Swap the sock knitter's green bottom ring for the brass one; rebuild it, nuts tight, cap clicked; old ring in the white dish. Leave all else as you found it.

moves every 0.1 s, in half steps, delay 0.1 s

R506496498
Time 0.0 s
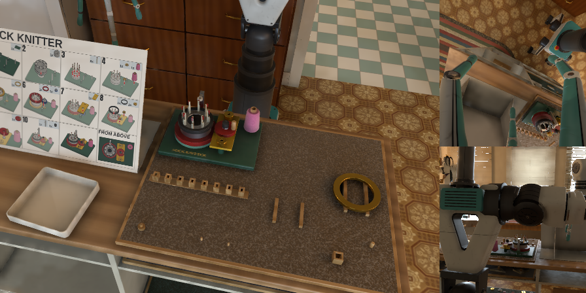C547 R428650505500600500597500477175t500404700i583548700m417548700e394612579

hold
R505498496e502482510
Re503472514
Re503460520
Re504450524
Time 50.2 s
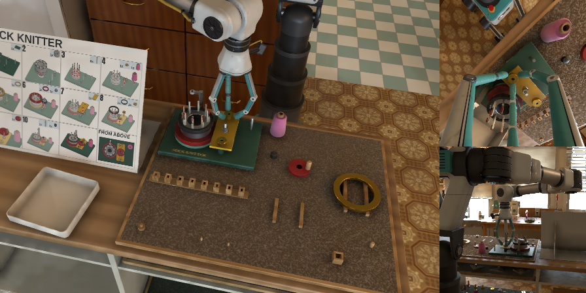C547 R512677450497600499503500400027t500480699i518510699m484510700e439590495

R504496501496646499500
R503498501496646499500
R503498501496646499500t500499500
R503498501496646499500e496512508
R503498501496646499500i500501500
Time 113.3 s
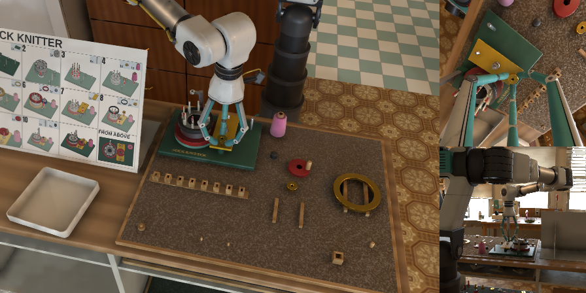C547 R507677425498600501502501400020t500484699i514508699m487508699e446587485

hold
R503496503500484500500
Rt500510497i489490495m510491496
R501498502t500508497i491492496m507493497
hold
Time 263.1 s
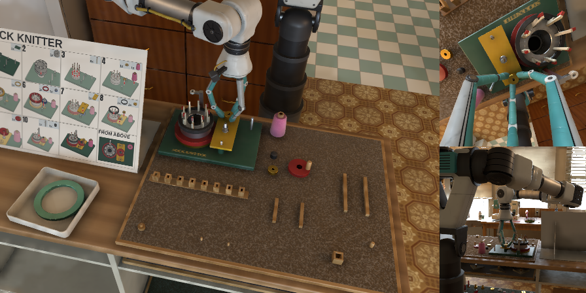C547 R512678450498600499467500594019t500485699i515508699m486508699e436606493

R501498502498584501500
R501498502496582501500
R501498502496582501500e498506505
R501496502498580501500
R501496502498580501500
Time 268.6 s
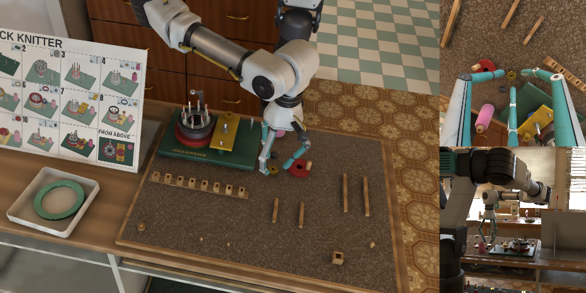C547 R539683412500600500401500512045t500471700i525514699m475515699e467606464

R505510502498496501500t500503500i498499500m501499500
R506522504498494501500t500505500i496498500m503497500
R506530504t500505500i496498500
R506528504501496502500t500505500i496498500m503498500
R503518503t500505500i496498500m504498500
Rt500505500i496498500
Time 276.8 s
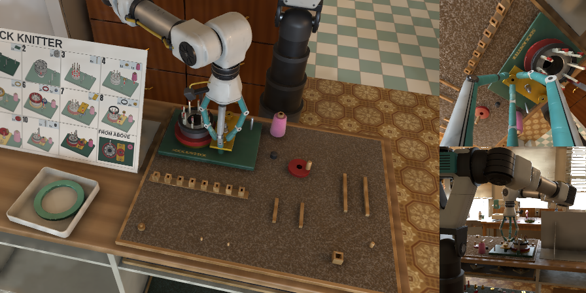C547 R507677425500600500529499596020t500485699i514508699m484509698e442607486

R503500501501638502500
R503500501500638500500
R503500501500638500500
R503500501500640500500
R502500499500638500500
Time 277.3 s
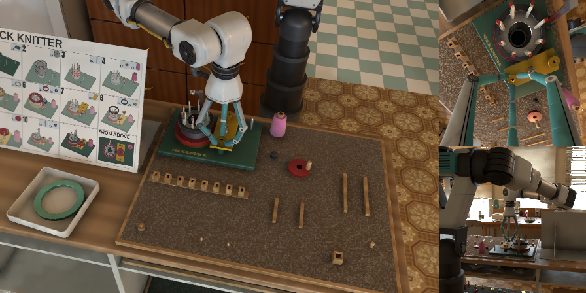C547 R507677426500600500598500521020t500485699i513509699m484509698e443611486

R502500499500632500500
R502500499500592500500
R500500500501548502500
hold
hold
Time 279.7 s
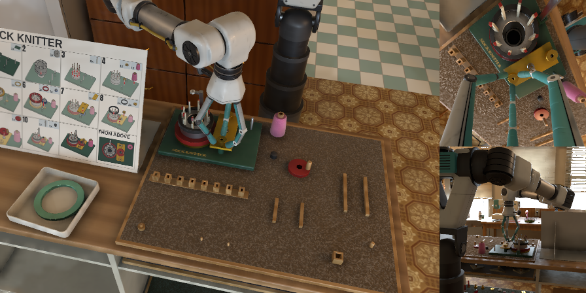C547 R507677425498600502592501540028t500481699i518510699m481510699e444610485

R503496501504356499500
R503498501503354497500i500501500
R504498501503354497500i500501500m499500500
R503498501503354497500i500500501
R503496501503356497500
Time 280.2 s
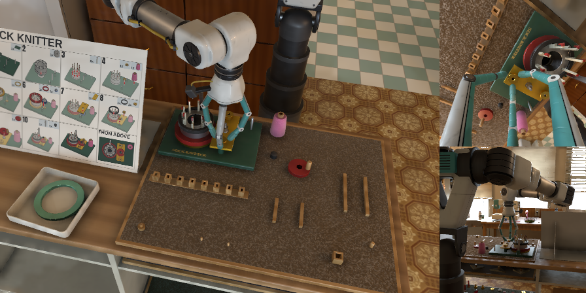C547 R507676425498600502506498600029t500479699i518511699m482510699e444606483

R503498503503356497500
R503498503503356497500
R503498503503354497500
R503496501503354497500e494478500
R503498501503354497500
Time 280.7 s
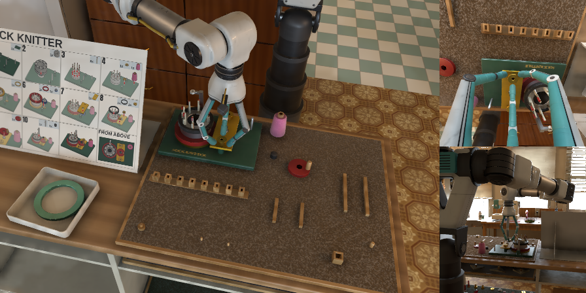C547 R507676425498600502409497540030t500479699i518510700m481511699e443602482

R501496502503356497500
R501498504503356497500
R501496502503356497500
R503498501503354497500
R503498501503354497500
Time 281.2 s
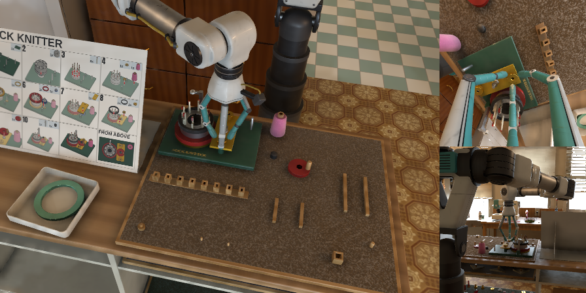C547 R507676425498600502416499446030t500479699i518510700m481511699e442599482

R501500504503354497500
R501500504503356497500
R501502502503356497500
R501504502504364499500
R501504502502404499500
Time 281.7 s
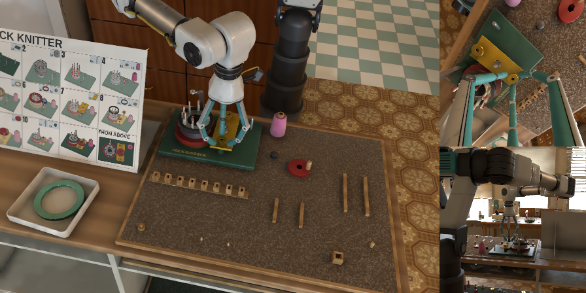C547 R507677425498600502510502401030t500479699i518510700m481511699e442596482

R503502501500450500500
hold
R503498501500496500500
hold
hold
R503496501500506500500t500502500i497498500m502499500
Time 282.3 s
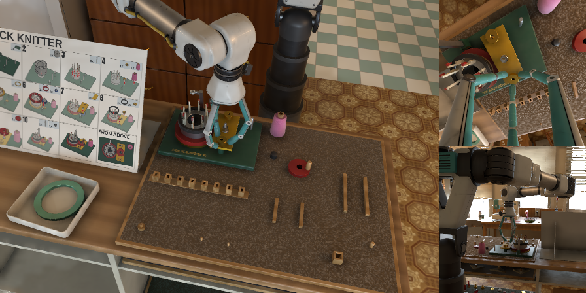C547 R507677425498600502541503409030t500479699i518510700m481511699e442596482

R503496501500514500500t500504500i495497500m503498500
R503496501498526501500t500504501m503498501
R503498501498542501500t500504500i500500499m503498500
R501498502499574503500t500505500m504498500
R503498501499606503500t500503499i495498499m503498499e497504503
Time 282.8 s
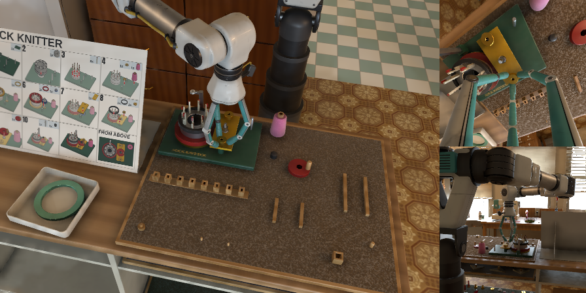C547 R507677425498600502528502404023t500483700i516509700m484509700e442596482

R505498502497626503500t500507497i488494497m508495497
R504498501497634503500t500511496i483491495m511493496
R504498501497638503500t500509497i487493496m510495497
R504498501496638501500t500510497i486491495m512495496
R504498499494638502500i487492495m511496496
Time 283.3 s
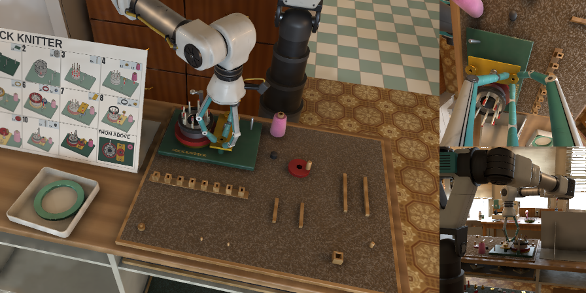C547 R507677425498600502442501419020t500484699i515509700m486507699e442598482

R502498499495638504500t500511497i486491495m513495496
R502498499497638503500t500512496i484490494m514494495
R502498499497638503500i483489493m515493494
R501498497497638503500
R499498498497640503500i484489494e499508504
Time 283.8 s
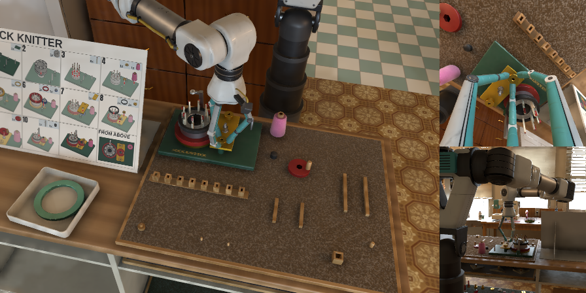C547 R507677425498600502402498520019t500485699i515508700m486507699e443602483

R499498498497640503500
R500498500497638503500
R498498501497638503500
R498498501497638503500
R498498501497638503500
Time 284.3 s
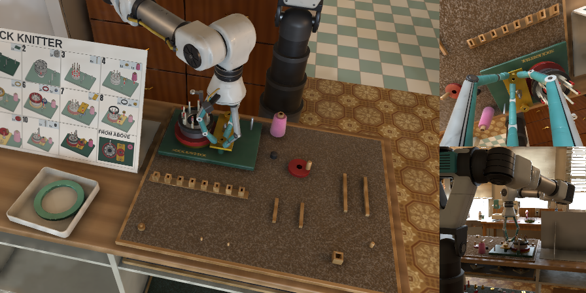C547 R508678425498600502469498595019t500485699i515508700m486508699e443605484

R498498501497638503500
R499498503498638505500
R499498503498640505500
R499498503497640503500
R499498504497638503500
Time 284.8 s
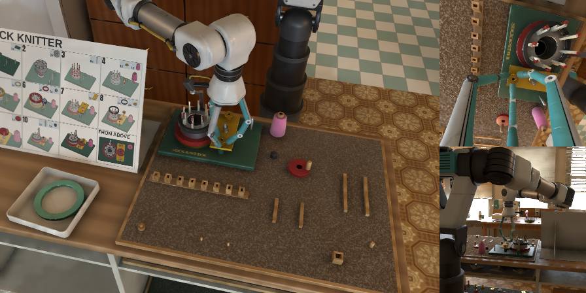C547 R507678425498600502567500574019t500485699i515508700m487508699e444609484

R499498504497638503500
R499498504497638503500
R501498504499638503500i483489493m514494495e502516506
R502498506499630503500
R502498506499592503500
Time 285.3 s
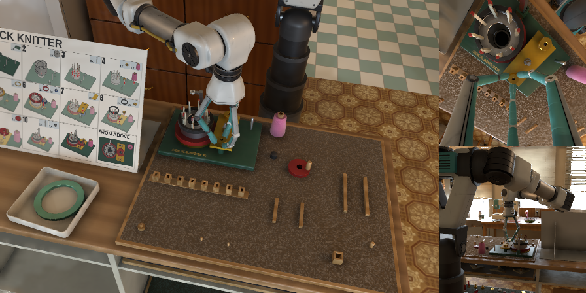C547 R507678425498600502598502479019t500485699i516508700m487508699e445613486

hold
R503498503
R503498503500504500500
hold
hold
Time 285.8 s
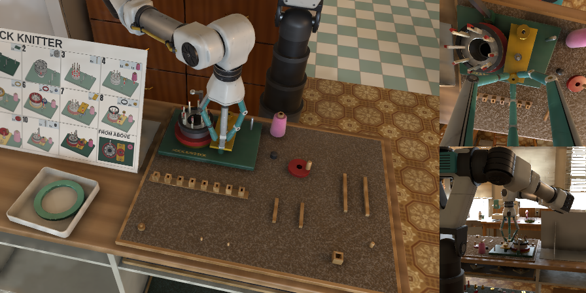C547 R507678425498600502586503450019t500485699i516508700m487508699e445614486

R503498503500488500500t500508497i487492495m511495496
R503498503500476500500t500503499i496497499m504498499
R503496503500452500500t500499500i501500500m499500500
R503494503502430499500t500499500i501500500m499501500
R504492501502400499500t500498500i502500500m499502500
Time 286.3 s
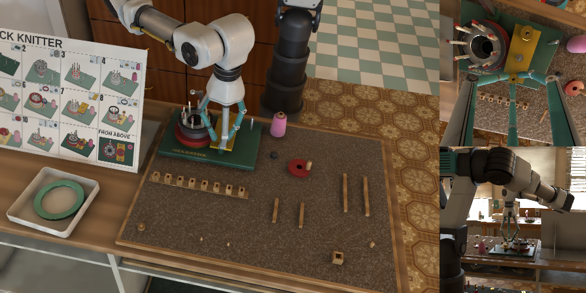C547 R507678425498600501592502461021t500484699i516510700m485508699e445613486

R504490501504376499500t500498500i502500500
R504492499504362499500t500497500i503501500m499502500
R504494499503356497500i502501500
R503496501503354497500
R503496501503354497500t500499500i499500499m499500500
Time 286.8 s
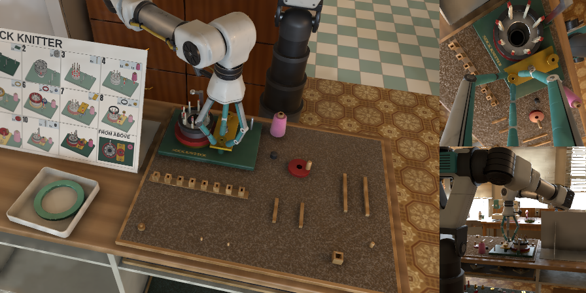C547 R507677425498600502587501549029t500480699i520510700m483511699e444609484

R503498501501356497500t500499500
R504498501501356497500
R503498503504354499500
R503498501504354499500t500499500
R503498501503354497500
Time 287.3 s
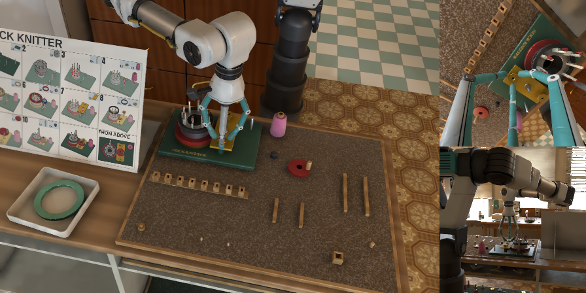C547 R507676425498600502496498600029t500479699i519510699m482511699e443605483

R503498501503356497500
R501496504503354497500
R503496503503354497500
R503498503503354497500e494480500
R503498501503356497500
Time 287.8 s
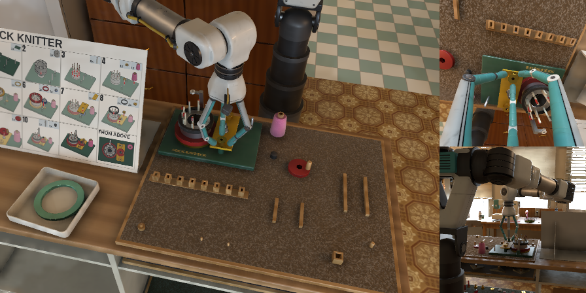C547 R507676425498600502405497530030t500478699i519510699m482511699e443601483

R501498502503356497500
R501498502503354497500
R501498502501354497500
R503496501501354497500
R503500503504354499500
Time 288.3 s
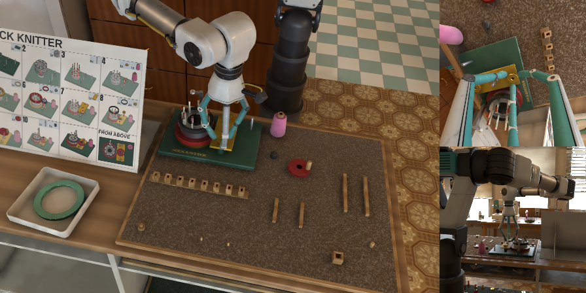C547 R507676425498600502423500437030t500478699i519510699m482511699e442598482

R501502502504354499500
R501504502504354499500
R501504502503364497500
R501502504504404499500
R501500502502450499500
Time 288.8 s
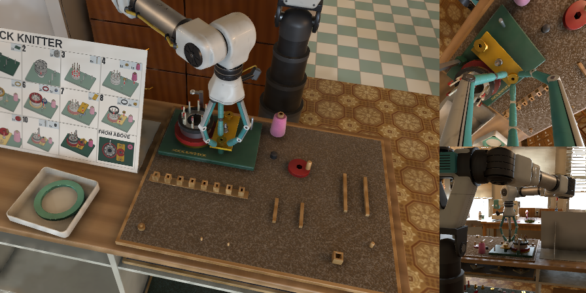C547 R507677425498600502529502404030t500478699i519510699m482511699e442596482

hold
R503498501
hold
R503498501500502500500t500502500i498499500m502498500
R503498501498506501500t500504500i496498500m504497500
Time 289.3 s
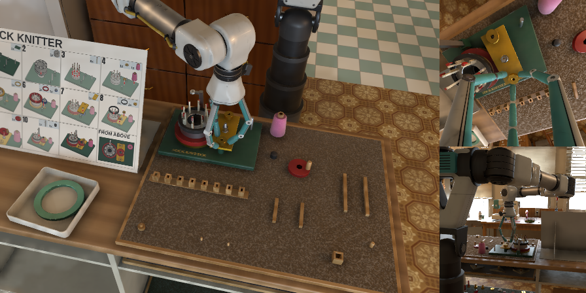C547 R507678425498600502541503409029t500479699i518510699m482510699e442596482

R504498501498514501500
R504498501498526501500t500504500i496498500m504498500
R503498501500542500500t500504500i500501500m500501500
R503498501498574501500t500500501i499500500m502499499
R503498501498606501500t500504498i492496497m508495497e499504503
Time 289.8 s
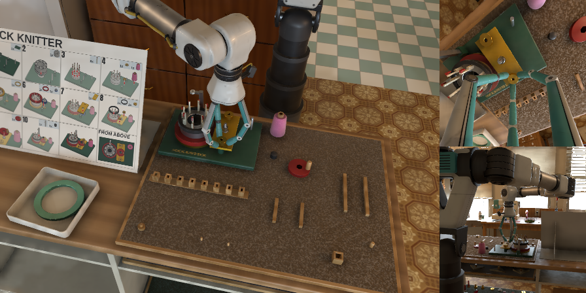C547 R507678425498600502517502401023t500483700i517509700m485509700e442597482

R504498501497626503500t500509496i486492495m513492495
R504498501497634503500t500508497i488495496m511493496
R503496501497638503500
R503496501496638501500t500509497i487496496m512492495
R503496501496638501500t500510497i485495495m513490495
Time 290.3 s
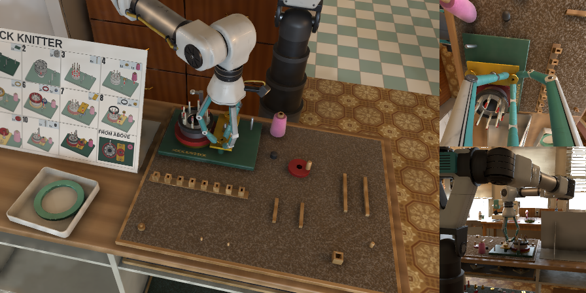C547 R507678425498600502426500433020t500484699i515507699m486509699e442599482

R503496501497638503500t500511497i484495495m515489494
R503496501497640503500
R503498501497640503500
R503498501497638503500
R503496501497638503500
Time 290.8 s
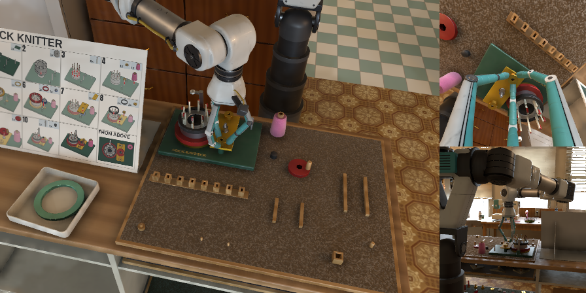C547 R507678425498600502405498531019t500484699i515507699m486509699e443602483

R503496501497638503500
R503498501497638503500e499510504
R503498501497638503500
R501496502497638503500
R501496502497640503500i483495494
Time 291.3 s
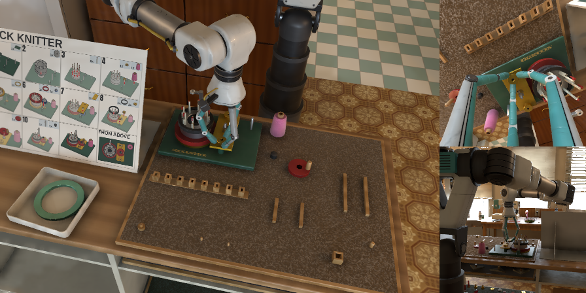C547 R507678425498600502469498595019t500484699i515507699m486509699e443604483

R501498502497640503500
R503498501497638503500
R503498501497638503500
R503498501497638503500
R503498501497638503500
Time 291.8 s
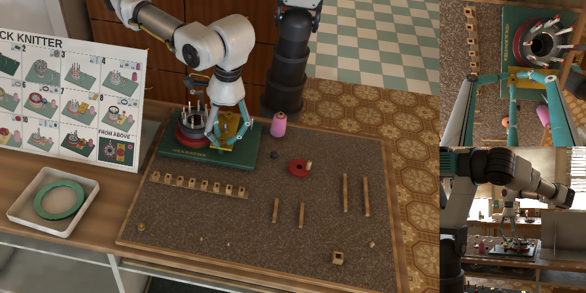C547 R507678425498600502575500566019t500485699i514508699m486509699e444609485

R503498501497638503500
R503496501497638503500
R503498501497640503500
R503498501497632503500
R503498501498592501500
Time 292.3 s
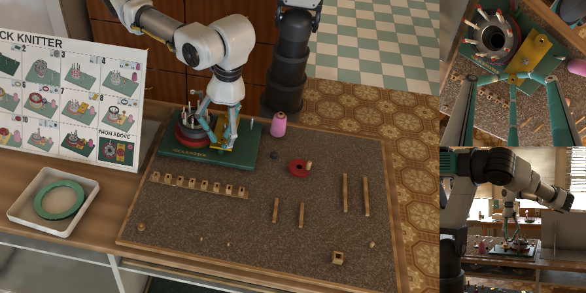C547 R507678425498600502595502469019t500484699i514508699m486509699e445614486

R503498501498548501500t500508497i485496495m512490495
Rt500506498i488498496m510492496
Rt500508498i486497496m512491496
Rt500510497i485496495m514491495
R501498502500498500500t500508498i488497496m511493496
R501496502500490500500t500502499i496499499m504497499
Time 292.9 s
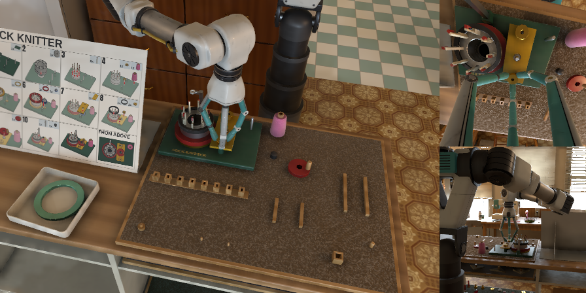C547 R507678425498600501586502449020t500484699i514508699m486508699e445615486

R503496501500478500500t500499500i501500500m499500500e496488499
R502496499502454499500t500498500i501500500m499500500
R502494499502430499500t500498500i502501500m499501500
R502492499502400499500t500498500i502501500m499501500
R504490501502376499500t500499500
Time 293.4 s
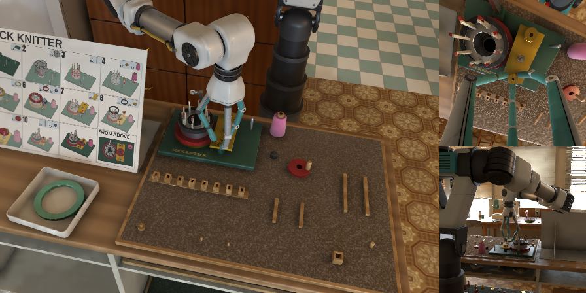C547 R507678425498600501596502472024t500481699i516509700m484509699e445613486

R504492501504362499500
R504494501504356499500m499501500
R503498501504356499500t500499500
R503498501503356497500i501501500m499501500
R503498501503354497500
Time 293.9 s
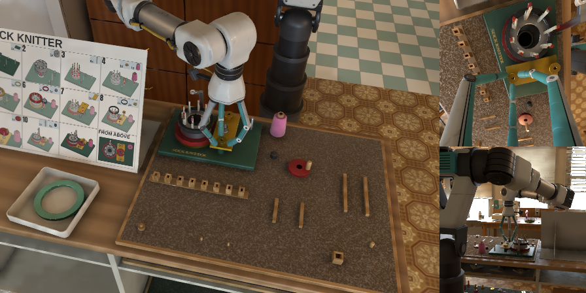C547 R507677425498600502575501566027t500480699i518510700m483510700e444609484

R503496501503354497500
R503498501503354497500t500499501
R503498503501354497500
R503498501501354497500
R503496503501354497500
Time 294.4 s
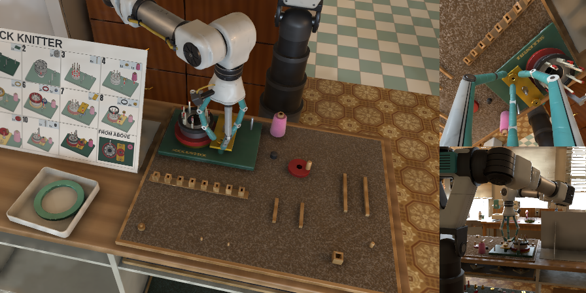C547 R507677425498600502474498597030t500478700i519511700m482511700e443605483

R503498503504356499500
R503496501504356499500
R503498501504354499500
R503498501503354497500
R501498504503354497500e494480500
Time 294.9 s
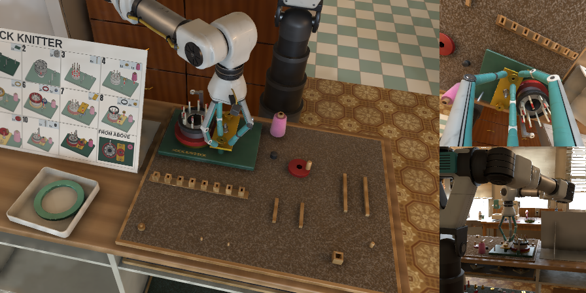C547 R508677425498600502400497509030t500478700i519511700m482511700e443601482

R501498504503354497500
R501496502503354497500
R501496502503356497500
R501500502504356499500
R503502501504354499500
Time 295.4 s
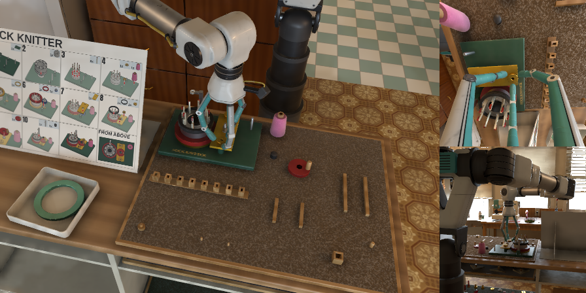C547 R507677425498600502438500421030t500478700i519511700m482511700e442598482

R503504501503354497500
R501504502503362497500
R499504503502404499500
R501500502500450500500
hold
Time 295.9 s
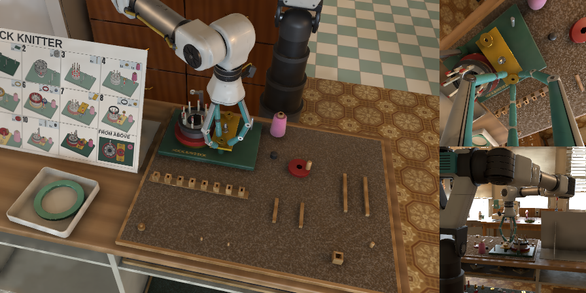C547 R507678425498600502534502406030t500478700i519511700m482511700e442596482

hold
hold
R503498501500506500500t500504500i497498500m503498500
R503498501500514500500t500506500i496497500m505497500
R503498501500526500500t500506500i496497500
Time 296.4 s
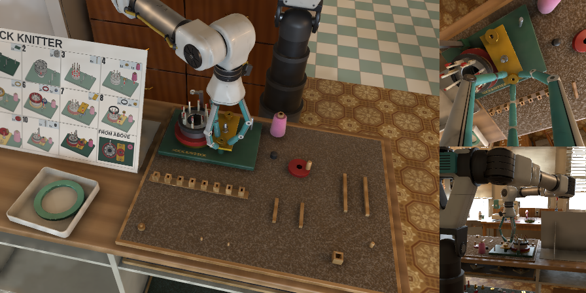C547 R507678425498600502540502408026t500481700i517510700m484510700e442596482

R503498501498542501500t500502500i495497500m505497500
R505498502499574503500t500505498i494497498m506496498
R505498502497606503500t500510496i488495495m511493495
R503498501497626503500t500510496i487496495m511492495e501506502
R503498501496634501500i488497496m511491495
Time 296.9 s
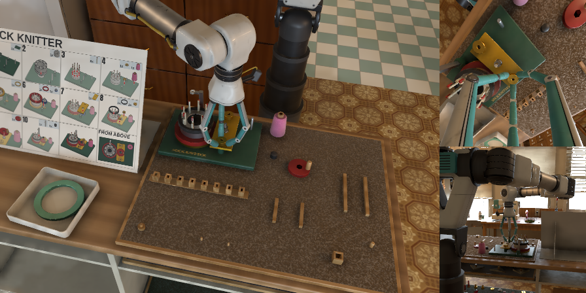C547 R507678425498600502499502400020t500484700i515507699m486509700e442597482

R503496501496638501500i487497496
R503496501496638501500t500510497i486496495m513489494
R503496501497638503500t500511497i484495495m515488494
R503496501497638503500t500512496i483495494m516488493
R502496499497638503500
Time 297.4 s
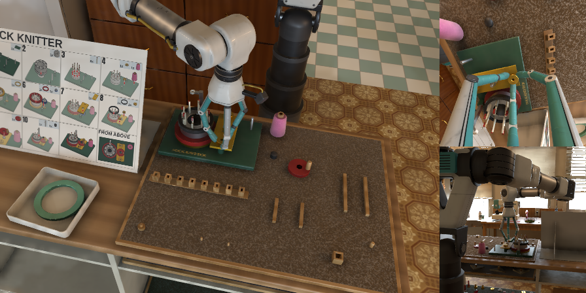C547 R507678425498600502409499459019t500485699i515507699m486509700e442600483

R503498501497638503500m515488493
R501498502497638503500
R501496502497640503500
R501496502497640503500e498510505
R501496502497638503500
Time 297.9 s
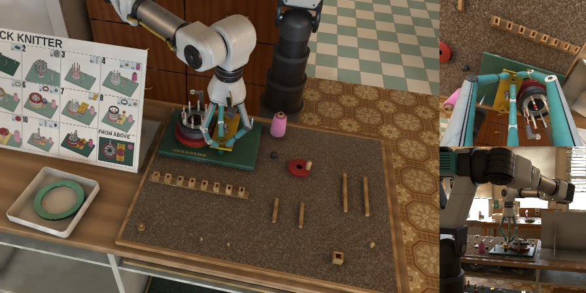C547 R507678425498600502413497550019t500485699i514508699m486509700e443603483

R501496502497638503500
R501496502497638503500
R501498502497638503500
R503498503497638503500
R503496503497638503500
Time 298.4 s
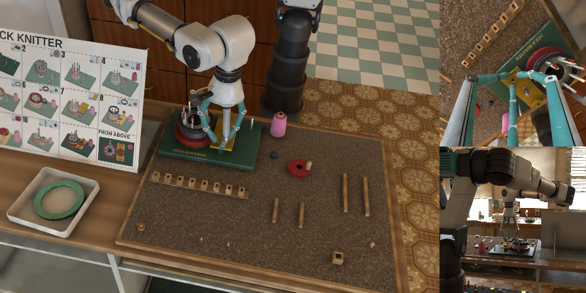C547 R507678425498600502500498600019t500485699i514508699m486509699e443606484

R503496503497638503500
R503496503497638503500i483496494
R503496501497638503500
R503498503497638503500
R503496501497638503500
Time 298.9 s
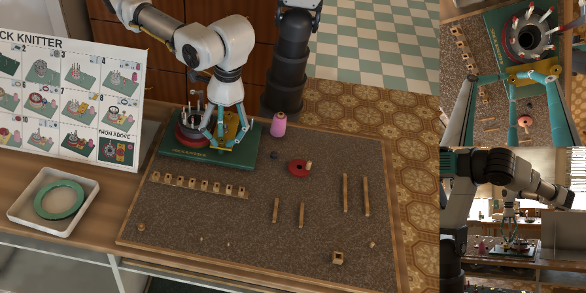C547 R507678425498600502591501540019t500485699i514508699m485509699e444612485

R503498501497638503500
R503496501497632503500e502514506
R503496501498592501500
R503496501498548501500t500511497
hold
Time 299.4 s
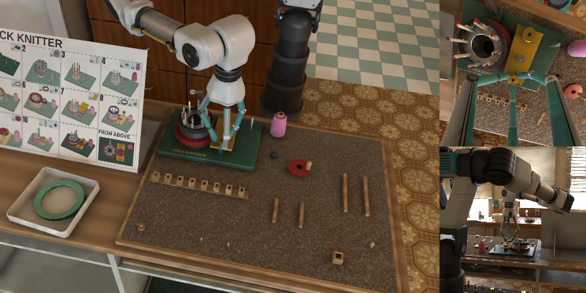C547 R507678426498600502589502454019t500485699i514508699m485508699e445615486

hold
hold
hold
hold
R502496499500490500500t500508498i488496496m513492495
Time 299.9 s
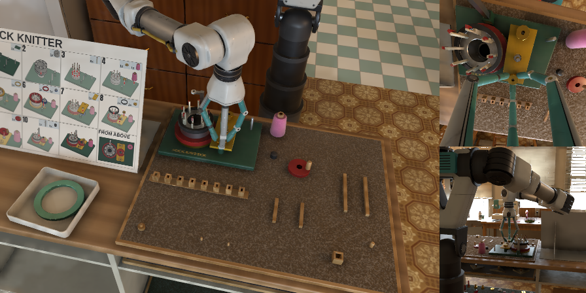C547 R507678426498600501587502450019t500485699i514509699m485508699e445615486

R502496499500478500500t500503499i496499499m504497499
R502496499502454499500t500499500i501500500m499500500
R502494499502430499500i501501500m499501500
R504492499502400499500t500499500i501501500m499501500
R504490501502378499500t500498500i501501500m498502500
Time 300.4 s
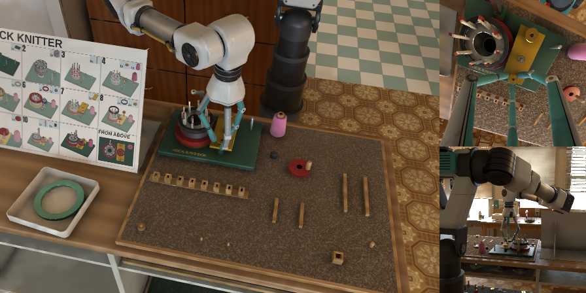C547 R507678425498600502596502473023t500483700i516510700m484509700e445614485

R504492501504362499500t500497500i502501500m497502500
R503494501504356499500m498501500
R503498501503354497500
R503498501503354497500t500499500i500499500
R503498503503356497500i501499500
